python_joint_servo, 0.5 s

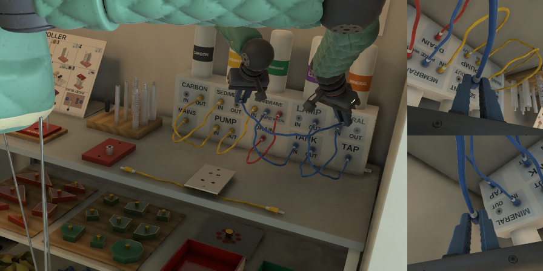R joints 100 43 -123 95 56 -41 69, 950 -262 1069, 61 7 -79, -10 100 2, 13. L joints 99 11 -119 97 -103 94 -28, 769 -8 1069, 26 56 -79, -91 41 -1, 13. Torso joints 857. Base. Camera -172 -1197 1535, 53 77 -37, 84 -53 9
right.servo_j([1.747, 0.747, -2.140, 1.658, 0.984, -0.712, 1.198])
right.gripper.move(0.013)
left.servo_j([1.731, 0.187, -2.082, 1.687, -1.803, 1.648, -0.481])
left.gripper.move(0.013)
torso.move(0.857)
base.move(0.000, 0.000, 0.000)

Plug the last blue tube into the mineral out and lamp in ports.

right.servo_j([1.663, 0.671, -2.113, 1.431, 1.327, -0.457, 0.571])
right.gripper.move(0.000)
left.servo_j([1.669, 0.097, -2.106, 1.437, -1.987, 1.448, -0.881])
left.gripper.move(0.000)
